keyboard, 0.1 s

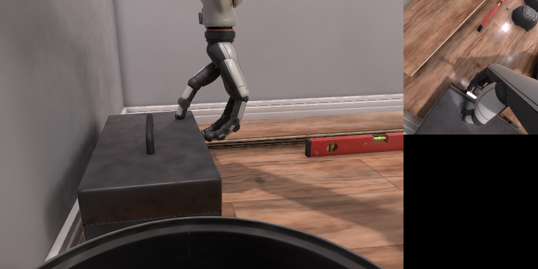R -18 238 772, -61 78 -8, 78 62 12, 58, tips 20 24 176, 30 103 178, 5 104 177, -18 101 173, -39 104 155. Camera 405, -1 33 94, 100 3 0

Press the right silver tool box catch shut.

> x16 index 0 -8 1 middle 0 -8 1
